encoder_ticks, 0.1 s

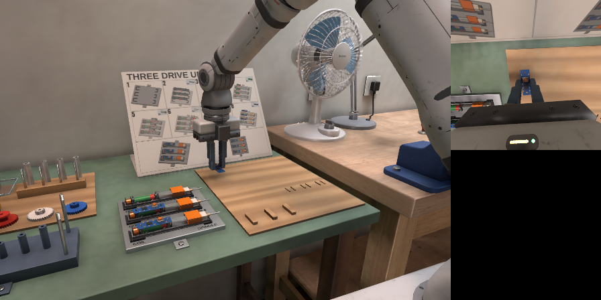R joints -21 32 96 0 52 14, 586 197 883, 1 0 -100, 11 -99 0, 18. Torso joints 417. Camera -95 420 1172, 89 -32 -33, -34 -94 0
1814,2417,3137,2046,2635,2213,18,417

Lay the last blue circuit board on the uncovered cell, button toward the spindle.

1776,2407,3133,2045,2648,2416,0,417
